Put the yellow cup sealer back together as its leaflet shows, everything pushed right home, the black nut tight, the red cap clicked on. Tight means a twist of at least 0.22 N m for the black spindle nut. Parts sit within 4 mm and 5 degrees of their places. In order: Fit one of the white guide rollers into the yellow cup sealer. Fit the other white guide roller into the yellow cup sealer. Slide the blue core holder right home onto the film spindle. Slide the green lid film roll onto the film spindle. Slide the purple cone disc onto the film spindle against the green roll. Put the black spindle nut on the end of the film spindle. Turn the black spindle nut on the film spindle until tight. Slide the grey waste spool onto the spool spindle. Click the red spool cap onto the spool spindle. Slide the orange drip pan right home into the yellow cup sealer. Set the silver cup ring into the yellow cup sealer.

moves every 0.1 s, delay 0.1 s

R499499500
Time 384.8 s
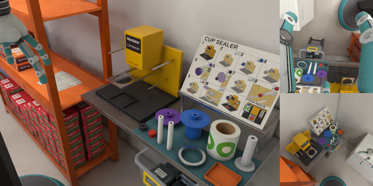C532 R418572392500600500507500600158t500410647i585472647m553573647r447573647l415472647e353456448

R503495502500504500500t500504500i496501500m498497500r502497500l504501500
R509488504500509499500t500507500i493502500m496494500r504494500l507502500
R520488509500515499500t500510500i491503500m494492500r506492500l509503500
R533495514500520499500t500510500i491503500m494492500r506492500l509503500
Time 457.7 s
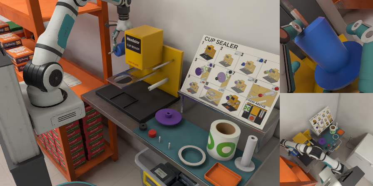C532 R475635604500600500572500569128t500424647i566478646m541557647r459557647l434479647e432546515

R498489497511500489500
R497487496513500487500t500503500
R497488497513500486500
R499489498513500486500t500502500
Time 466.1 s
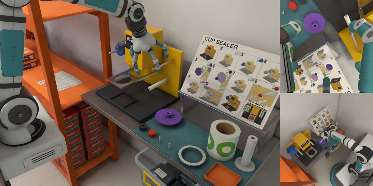C532 R511615498527592527566461564134t500425647i571477647m544560647r456561647l429477647e417525422

R540517473499501500500
R540517473
R541518474499500501500
R541518474499500501500
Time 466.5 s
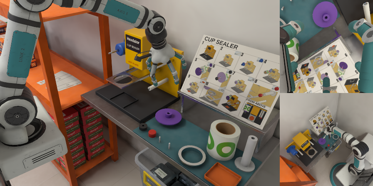C532 R529623486526593526567463565134t500425647i571477647m544560647r456561647l429477647e429528425

R541518473499500500500
R540517474499500500500
R540518474499500501500
R540519474
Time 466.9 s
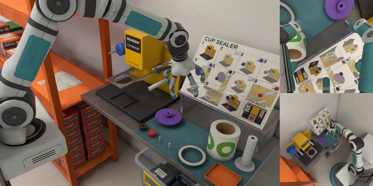C532 R548631475524594525567465566134t500425647i571477647m544560647r456561647l429477647e444535426

R540519474499501500500
R539519475498501500500
R539520475498500500500
R538522475499500500500
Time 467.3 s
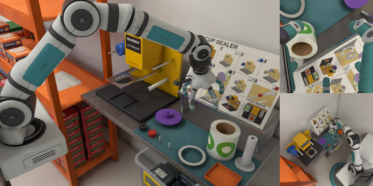C532 R566640464523595523568468566134t500425647i571477647m544560647r456561647l429477647e459546425

R537524476499500500500
R534526479499500500500
R529528482
R519526488499500500500
